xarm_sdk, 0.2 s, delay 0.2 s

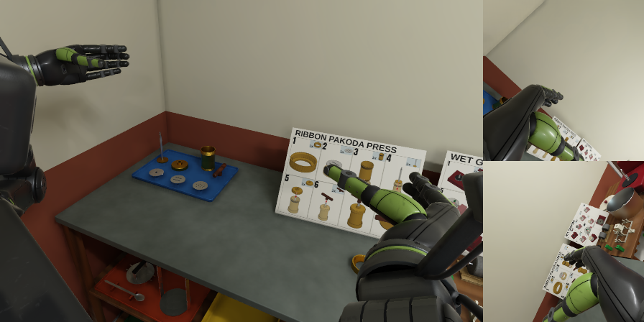R 384 -236 480, 62 78 -2, 77 -61 -19, 96, tips 15 -12 123, 21 106 124, 4 106 125, -13 107 122, -28 104 102. L 355 323 531, 64 -76 6, -76 -65 -2, 96, tips 15 12 123, 21 -106 124, 4 -106 125, -13 -107 122, -28 -104 102. Base. Camera 45 -304 669, 67 55 -50, 66 -75 5
right.set_servo_cartesian([383.9, -236.5, 480.3, -95.9, -78.7, -32.5])
right.set_gripper_position(850)
right.move_thumb(14.9, -12.1, 123.1)
right.move_index(21.1, 105.6, 124.2)
right.move_middle(3.9, 106.3, 125.3)
right.move_ring(-12.5, 106.7, 121.6)
right.move_little(-28.1, 104.4, 102.2)
left.set_servo_cartesian([354.7, 323.2, 531.1, -15.5, -86.7, 145.7])
left.set_gripper_position(850)
left.move_thumb(15.0, 12.0, 123.1)
left.move_index(21.1, -105.6, 124.2)
left.move_middle(4.0, -106.2, 125.3)
left.move_ring(-12.6, -106.9, 121.5)
left.move_little(-28.1, -104.4, 102.2)
base.move(0.0, 0.0, 0.0)

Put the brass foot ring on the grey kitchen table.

right.set_servo_cartesian([402.2, -228.4, 476.1, -98.5, -78.2, -29.9])
right.move_thumb(14.9, -12.0, 123.1)
left.set_servo_cartesian([373.9, 331.2, 523.7, 0.9, -87.1, 129.2])
left.move_thumb(15.0, 11.9, 123.1)
base.move(81.7, 32.2, -5.1)
